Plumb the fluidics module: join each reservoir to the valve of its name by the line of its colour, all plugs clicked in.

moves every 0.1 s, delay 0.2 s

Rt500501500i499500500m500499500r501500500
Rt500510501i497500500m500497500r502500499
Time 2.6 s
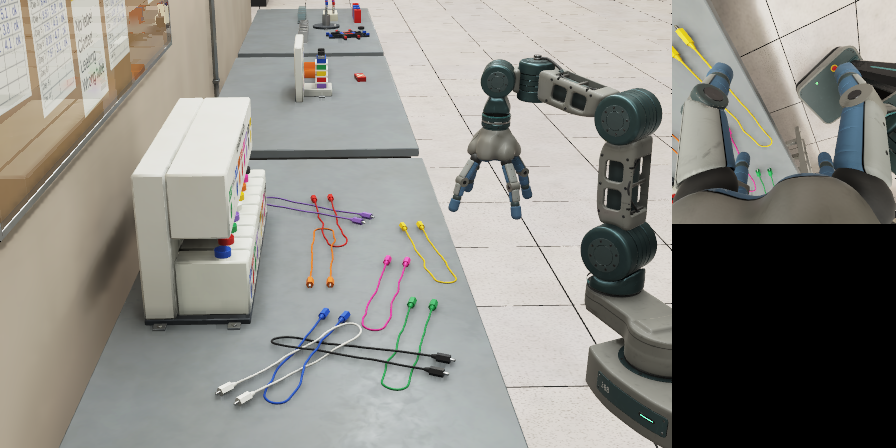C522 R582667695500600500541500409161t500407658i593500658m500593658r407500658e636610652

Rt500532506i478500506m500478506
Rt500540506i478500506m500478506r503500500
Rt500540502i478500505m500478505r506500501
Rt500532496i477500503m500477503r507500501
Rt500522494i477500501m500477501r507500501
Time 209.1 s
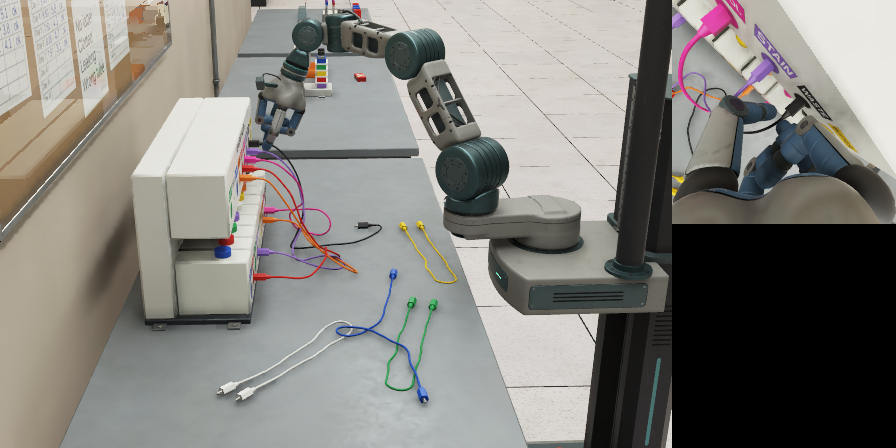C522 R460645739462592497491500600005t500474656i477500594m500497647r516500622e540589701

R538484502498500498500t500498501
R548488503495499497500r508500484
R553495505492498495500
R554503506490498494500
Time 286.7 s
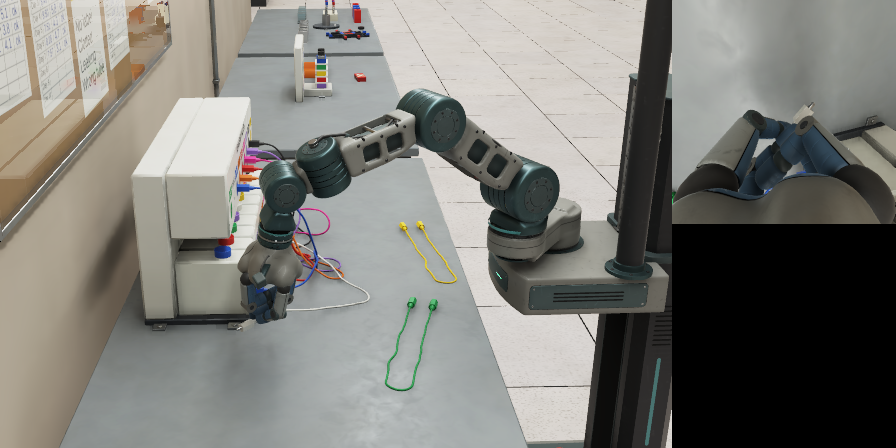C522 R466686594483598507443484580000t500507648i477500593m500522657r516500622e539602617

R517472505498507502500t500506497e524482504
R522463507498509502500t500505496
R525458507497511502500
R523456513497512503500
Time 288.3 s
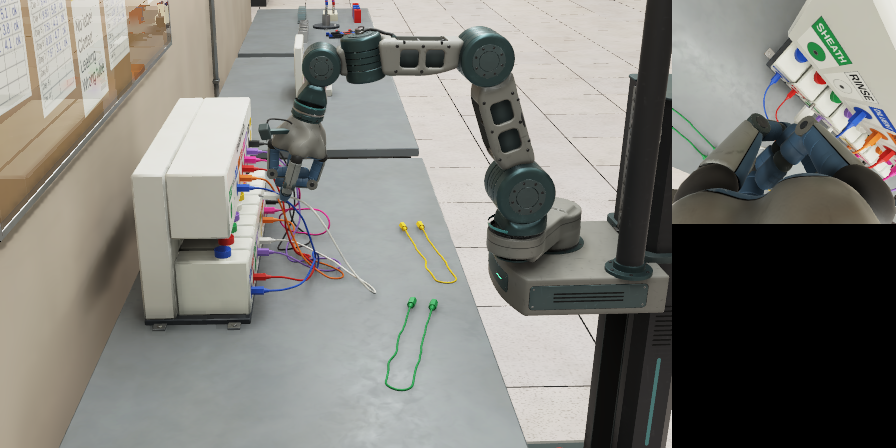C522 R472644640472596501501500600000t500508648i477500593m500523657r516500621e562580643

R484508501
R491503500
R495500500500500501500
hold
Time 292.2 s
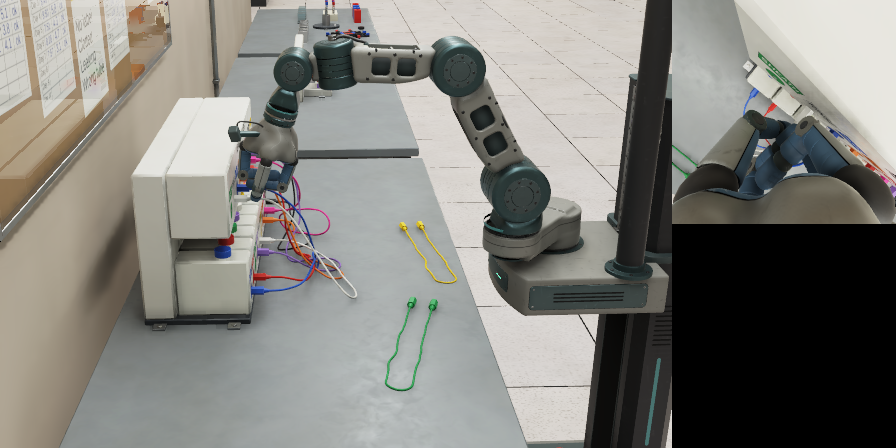C522 R460646641469595503503498600006t500505648i477500593m500529657r516500621e552584642

R504494501
R509488501
R517484501
R524483500500498500500
R533486500503490498500
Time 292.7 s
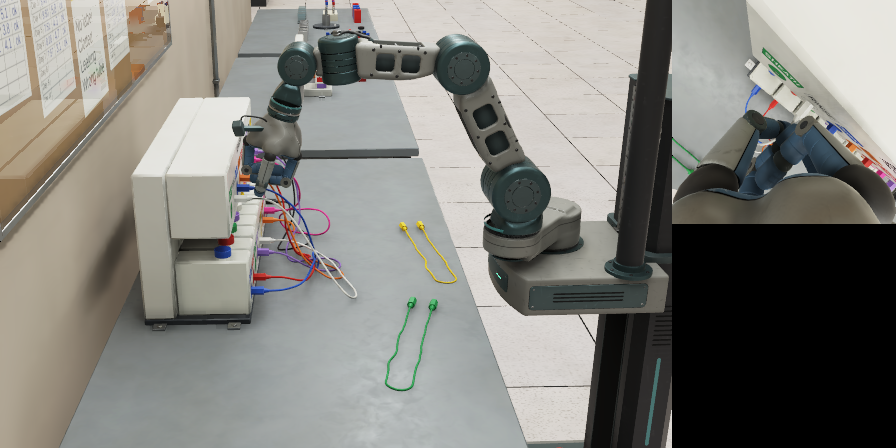C522 R464642641469595503503498600005t500505648i477500593m500529657r516500621e556582642

R537492500506481495500
R533500499508471493500
R526506498510463491500
R522509498510460490500
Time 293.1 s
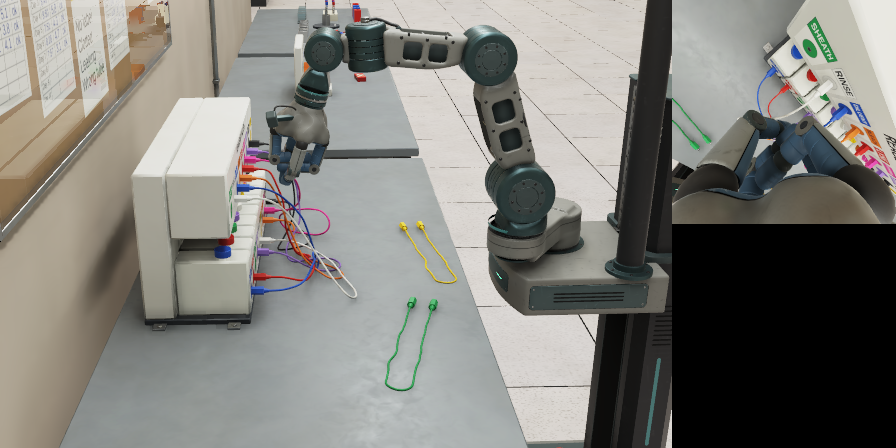C522 R478638641473596502476491597005t500505648i477500593m500529657r516500621e567578642

R521509497508459491500
R522509498506459491500
R522509499506459491500
R522509498505459491500
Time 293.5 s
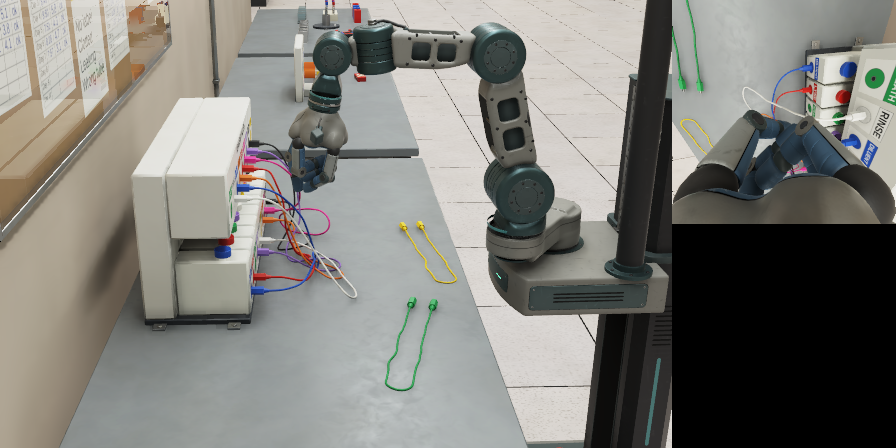C522 R488642640485599502424487564005t500505648i477500593m500529657r516500621e570578642

R522509497503459491500e503499498
R522509498502459491500
R522510498501459491500
R521510498500458491500
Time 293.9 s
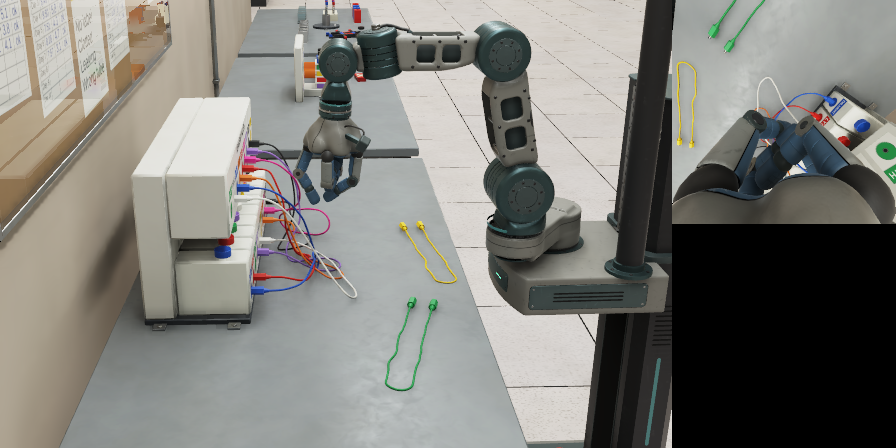C522 R498646638497600501400497507005t500505648i477500593m500529657r516500621e572577642

R521510498499458491500
R521511497497459492500
R519512497496459492500
R517514497495459491500
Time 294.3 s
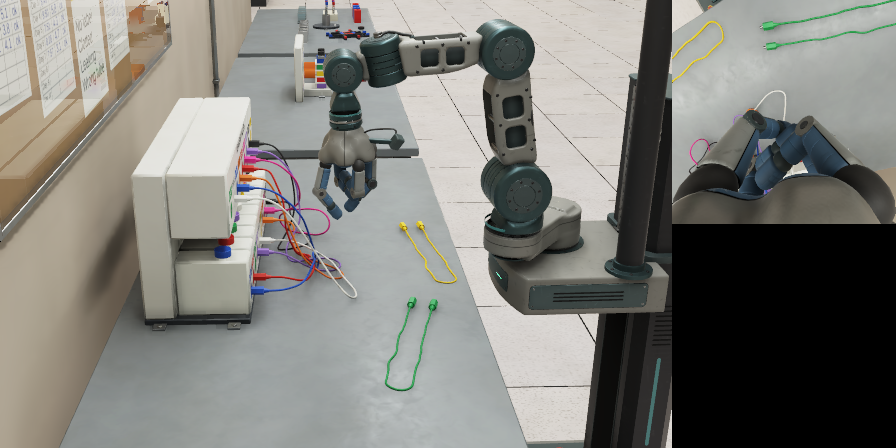C522 R508651637508600501415508447005t500505648i477500593m500529657r516500621e573576643

R515517497494459491500
R514519497492459491500
R513519497491460492500
R512520497489460492500e488502502
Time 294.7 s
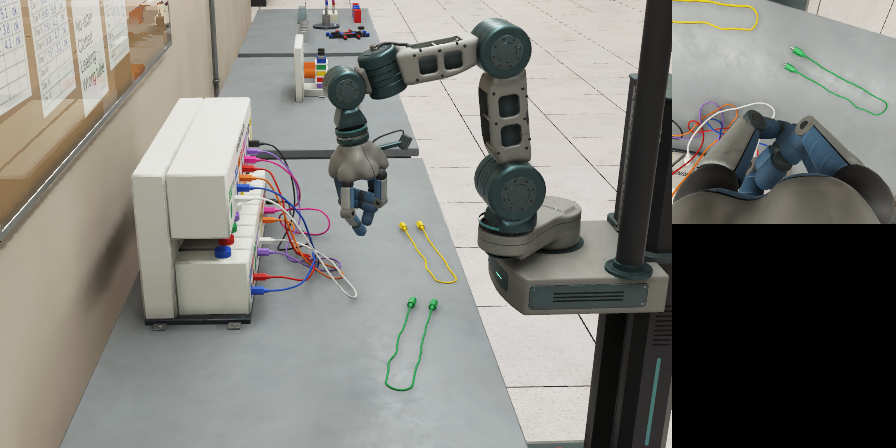C522 R515658636520598501463509407005t500505648i477500593m500529657r516500621e571576646

R512522496488460492500
R512522496488461492500
R512521497487461492500
R511521497485461492500
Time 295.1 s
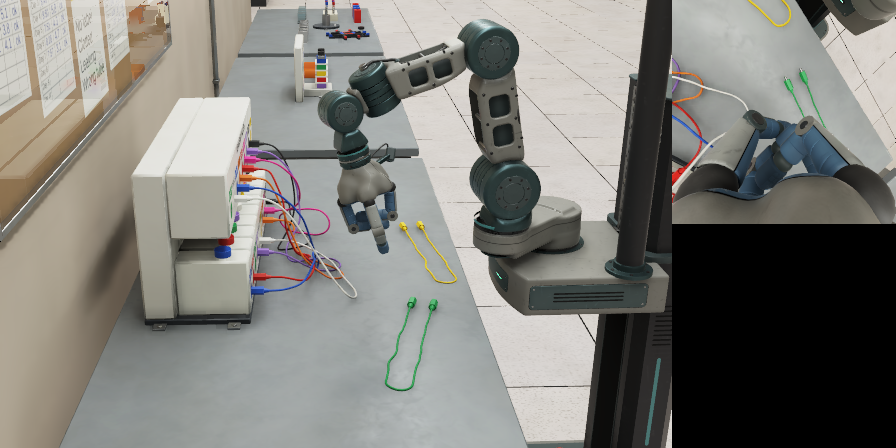C522 R521667634532595501522493403005t500505648i477500593m500529657r516500621e565577647

R512522496484462492500
R511522496483463492500
R511521497482464493500
R510522497483468494500
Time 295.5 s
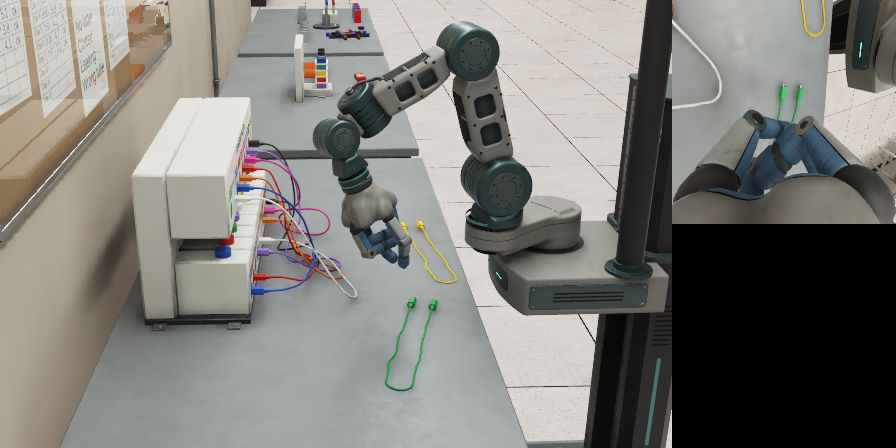C522 R526677632543590501568468434005t500505648i477500593m500529657r516500621e556579649

R508523498486475495500
R505521499492486497500
R502516500497495499500e491505495
R500510500
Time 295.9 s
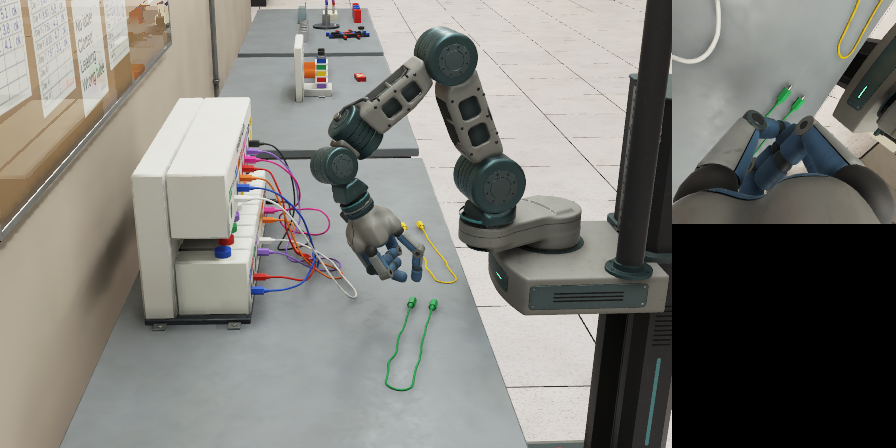C522 R529686631550587500583453471005t500505648i477500593m500529657r516500621e547581650

R500505499
hold
hold
R500500500
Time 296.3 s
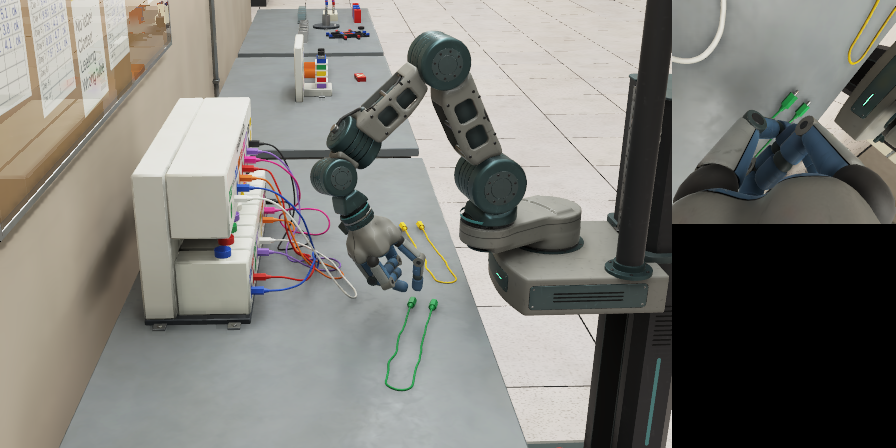C522 R530689631550587500583452472005t500505648i477500593m500529657r516500621e545582648

hold
Rr507500486
R500504500
R500510499
R499516499
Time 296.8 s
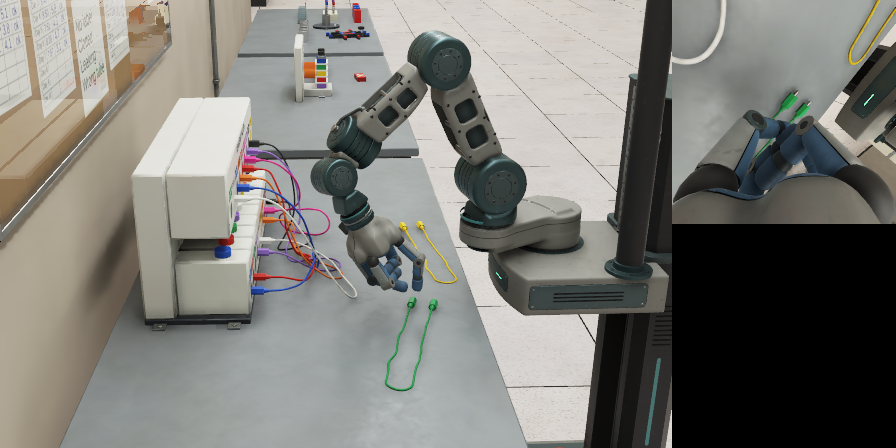C522 R529689631549587500583453472005t500505648i477500593m500529657r516500622e545583648

R499519499
R499518499
R500514500
R500510500
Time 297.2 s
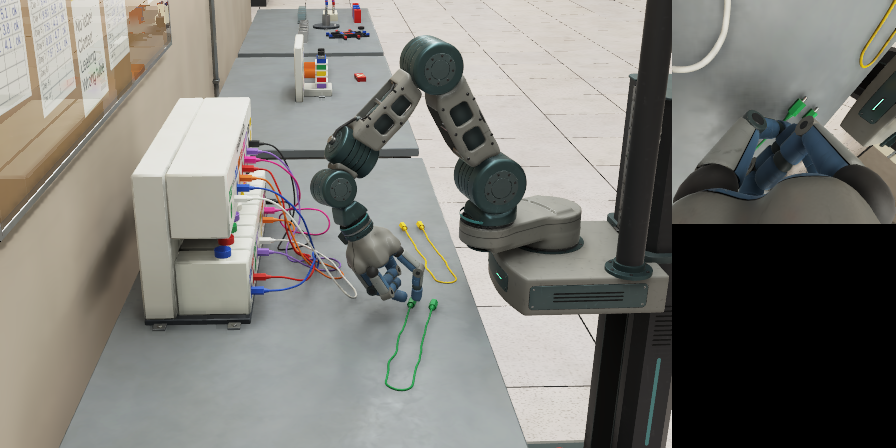C522 R529696631550587500583452472005t500505648i477500593m500529657r516500622e540586647

R500506500
hold
R500501500
hold
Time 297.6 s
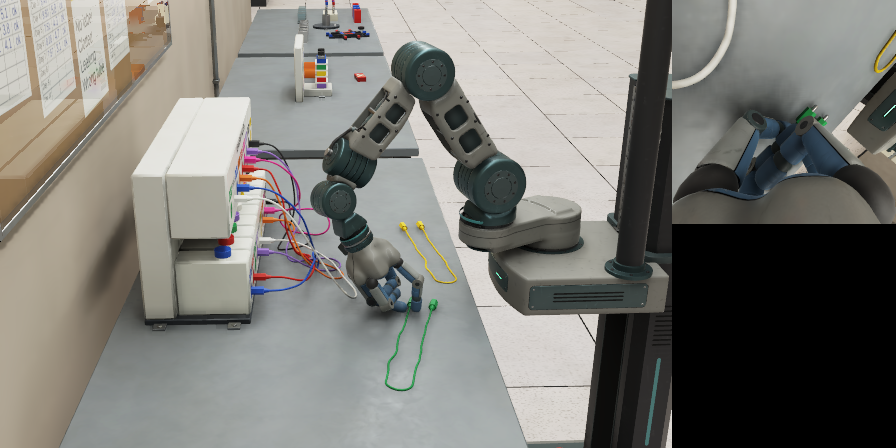C522 R529700631550587500583452472005t500505647i477500593m500529657r516500622e538587646

Rt500499500
Rm500493501
Rm500488497
Rm500484493
Rm500484493
Rm500484492
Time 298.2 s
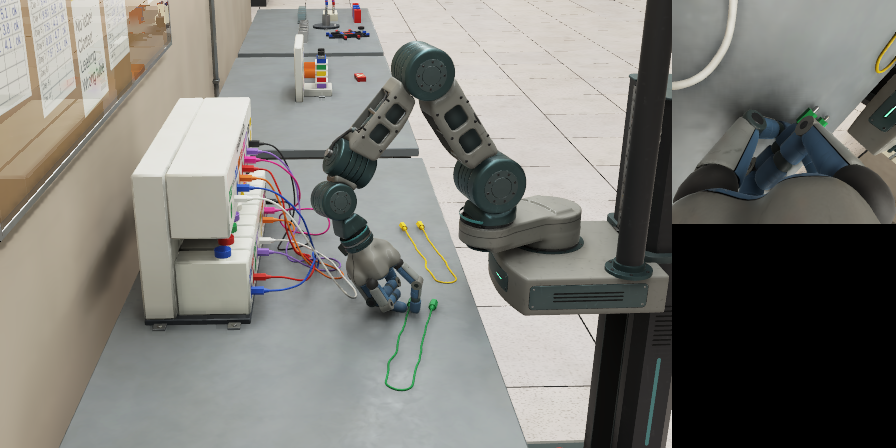C522 R529700631550587500583452472001t500505647i477500593m500524657r516500622e538587646

Rm500485492
Rm500485492
hold
Rm500486493
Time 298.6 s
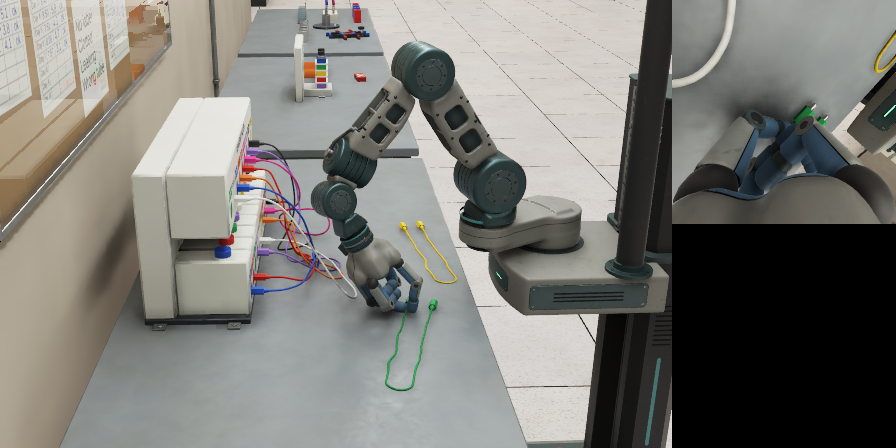C522 R529700631550587500583452472000t500504647i477500593m500520655r516500622e538587646

hold
hold
R499496500
R499491501500501502500
R500486502502504506500
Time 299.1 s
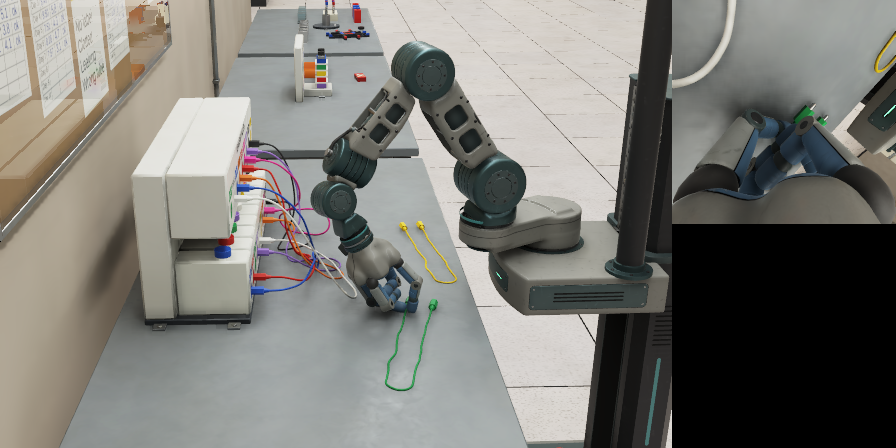C522 R529699631550587500583452472000t500504647i477500593m500519655r516500622e538586646

R500483503503506509500
R499483502504508511500
R497484503504509513500
R498485503503509513500
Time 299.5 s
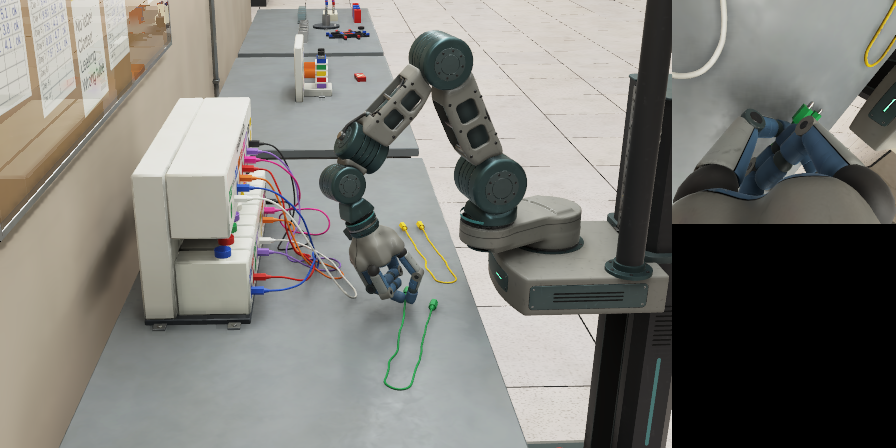C522 R529693631539592500586464463000t500503647i477500593m500519655r516500622e550581648

R499486503503509513500
R499489503502507510500
R499492502501505507500
R499496501
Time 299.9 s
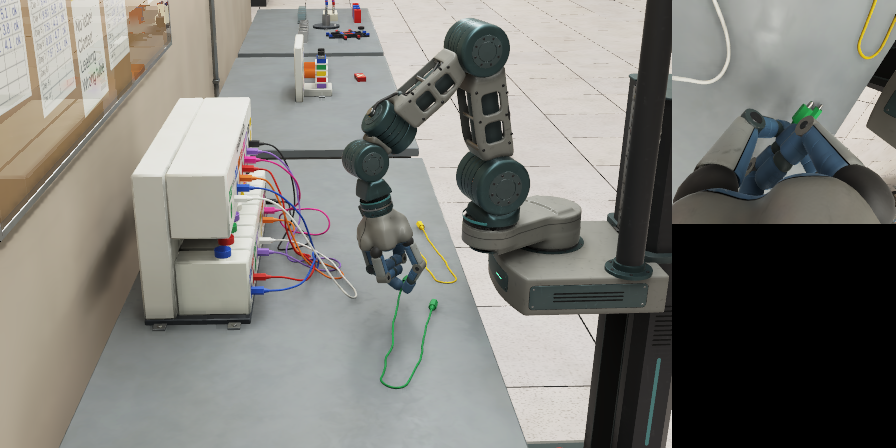C522 R527687633521598500585482451000t500503647i477500593m500519655r516500622e565577651

hold
R499500500501500500500
hold
hold
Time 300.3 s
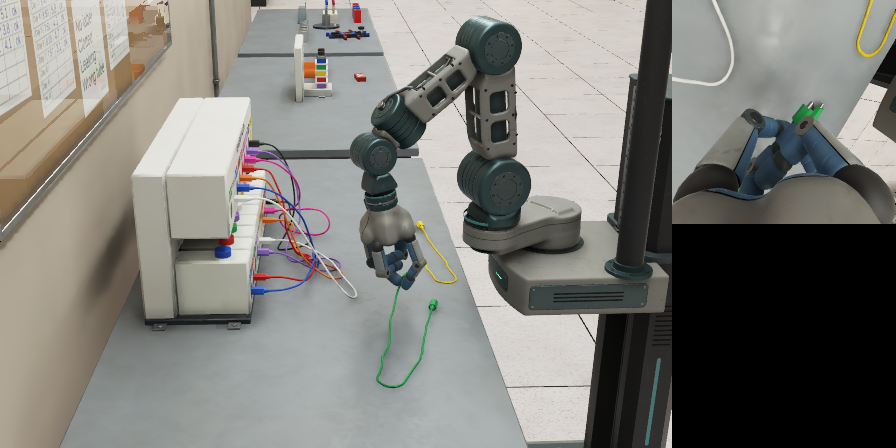C522 R527686633518598500585485449000t500503647i477500593m500519655r516500622e568576651

R500499501501504500500r508500484
R500497503502511501500
R499495506503520503500e513499497
R499493509504528504500
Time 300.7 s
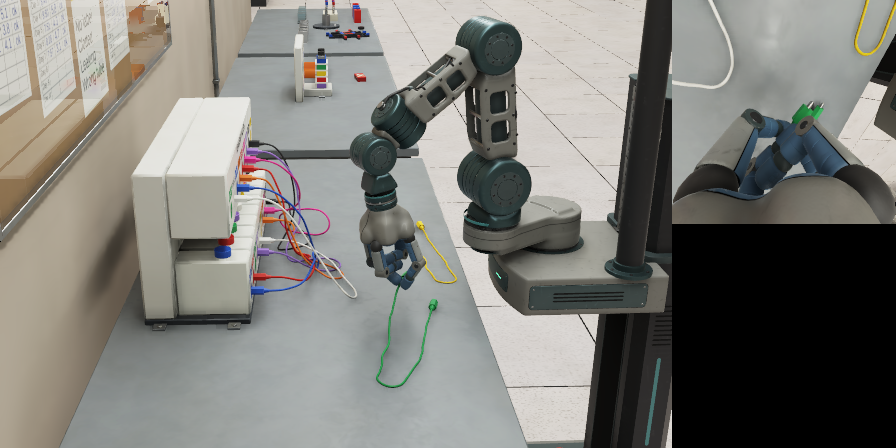C522 R527686634517598500581486443000t500503647i477500593m500519655r516500621e569576651

R499492511505535505500
R498491513506539505500
R498490512505540505500
R499490512504541505500
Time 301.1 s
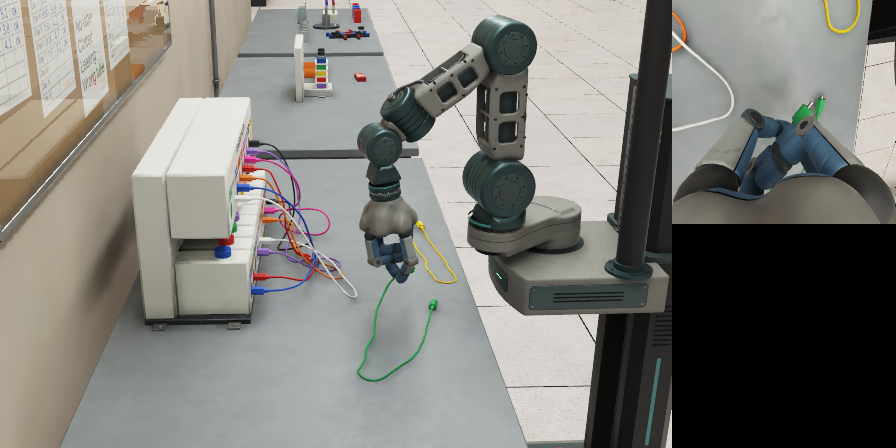C522 R526682638510599500544496410000t500503647i477500593m500519655r516500621e577576650

R499490512503541505500
R498490512503541505500
R498491512502541505500
R498491512501540506500
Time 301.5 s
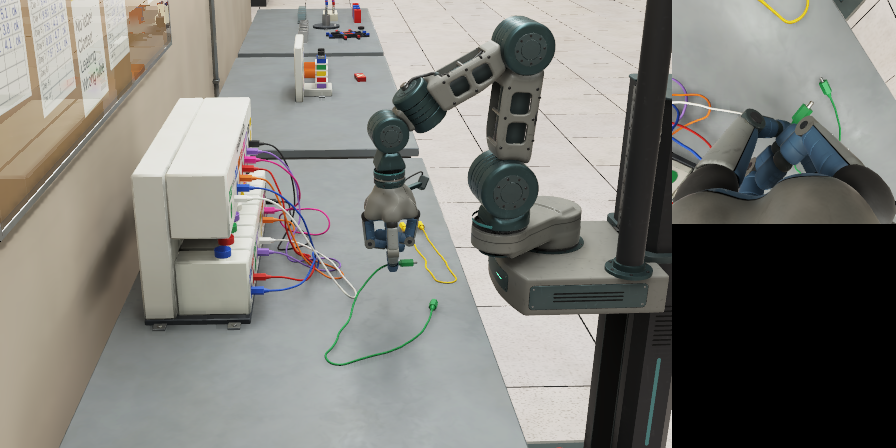C522 R525678643503600501484502401000t500503647i477500593m500519655r516500621e585576649

R498490513501540506500e515500487
R498490512500541505500e513500485
R498491511499541506500e512500489
R497492512498540506500e511500490
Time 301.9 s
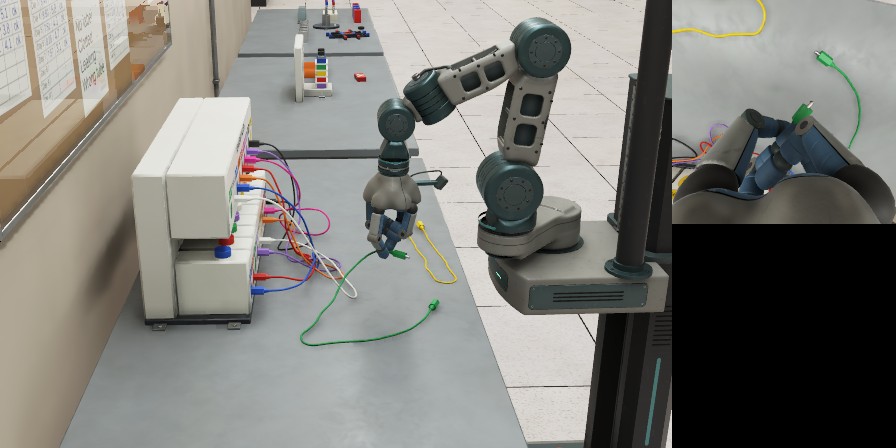C522 R524674649496600502430498429000t500503647i477500593m500519655r516500621e592577645

R496494511497540506500e508500492
R495497509496541506500e505500495
R492499508495541506500
R491501506495540507500
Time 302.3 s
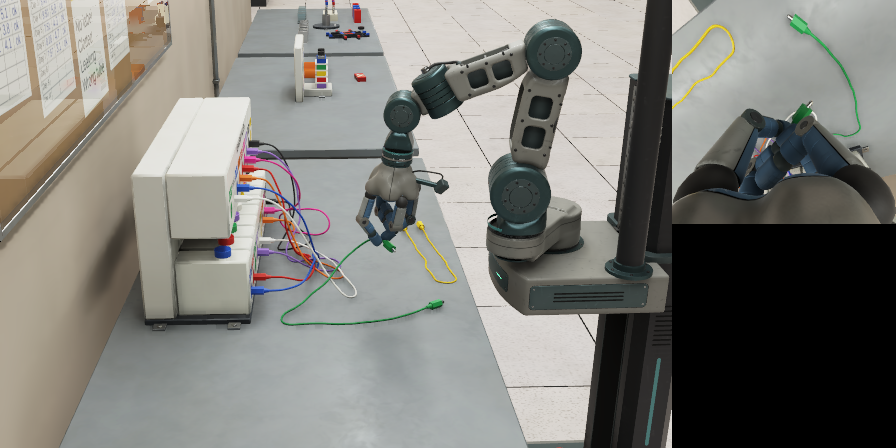C522 R522671653488599503402489482000t500503647i477500593m500519655r516500621e595577641

R490503504494540507500
R489504504493540507500e495499495
R488506504492540507500
R488507503492540507500
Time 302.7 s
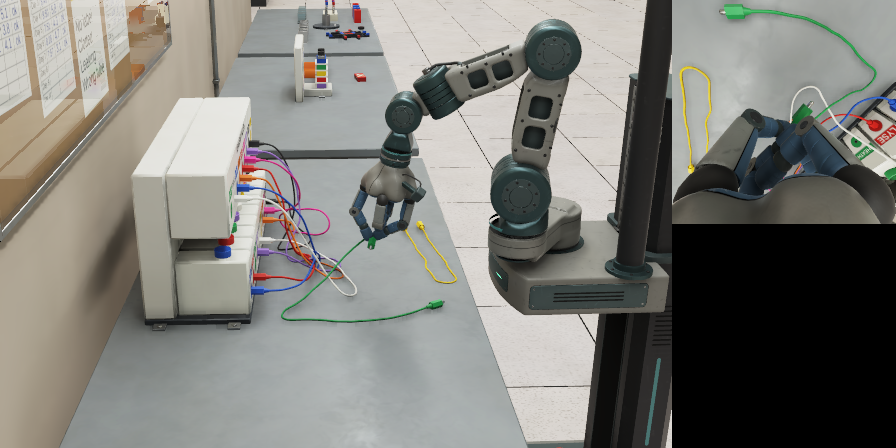C522 R518672656480598504411480542000t500503648i477500593m500518655r516500621e594576640

R487507503491540507500
R487507503490539507500
R488507503489539507500
R486508503488539507500
